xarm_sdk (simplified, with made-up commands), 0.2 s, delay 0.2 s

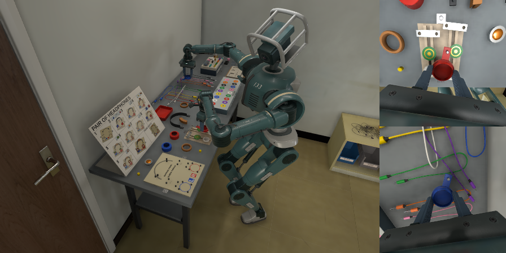R 364 -658 84, 1 0 -100, 86 -52 1, 46. L 358 -25 71, 0 -1 -100, -67 -74 1, 46. Base. Camera 602 1047 950, -11 -77 -62, -99 15 0
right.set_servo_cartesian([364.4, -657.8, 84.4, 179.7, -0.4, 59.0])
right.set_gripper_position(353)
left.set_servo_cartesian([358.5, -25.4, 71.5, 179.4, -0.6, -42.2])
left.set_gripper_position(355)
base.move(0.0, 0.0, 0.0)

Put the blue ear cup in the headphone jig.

right.set_servo_cartesian([364.7, -657.6, 84.6, 179.7, -0.4, 59.0])
right.set_gripper_position(308)
left.set_servo_cartesian([358.7, -25.2, 71.4, 179.4, -0.6, -42.2])
left.set_gripper_position(302)
base.move(33.6, 65.4, 1.0)
